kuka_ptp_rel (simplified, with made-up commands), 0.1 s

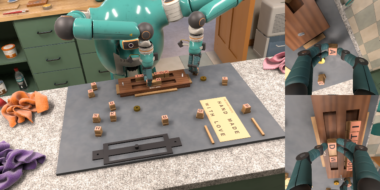R joints 131 37 -87 102 108 -79 -88, 412 44 915, -2 0 -100, -100 2 2, 22, tips 0 -21 145, 12 18 147, -12 19 146. L joints 120 100 -89 140 -78 80 -150, 351 274 905, 1 0 -100, -83 56 -1, 20, tips 0 20 145, 12 -18 147, -12 -18 147. Torso joints 392. Base. Camera 1439 -65 1605, -80 6 -60, 14 99 -9

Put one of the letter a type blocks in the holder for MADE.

R: PTP_REL {A1 0.27, A2 0.13, A3 0.33, A4 -0.11, A5 0.36, A6 -0.40, A7 -0.10}
R: GRIP(28.7)
R: SET_index({index_x 0.0, index_y 1.5, index_z 0.0})
R: SET_middle({middle_x 0.0, middle_y 1.0, middle_z 0.0})
L: PTP_REL {A1 0.37, A2 0.12, A3 0.37, A4 -0.09, A5 0.61, A6 0.47, A7 -0.12}
L: GRIP(4.3)
